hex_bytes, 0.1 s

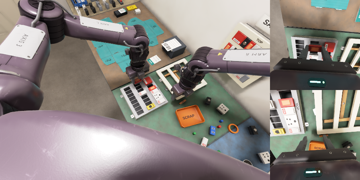R 228 625 287, 0 100 0, 88 0 47, 56. L 12 621 384, 0 100 0, 88 0 47, 44. Base. Camera 715, 0 89 46, 100 0 0

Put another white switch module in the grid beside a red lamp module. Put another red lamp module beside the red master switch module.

8008008008008008007E87FD7F9848800800800B1A800800800
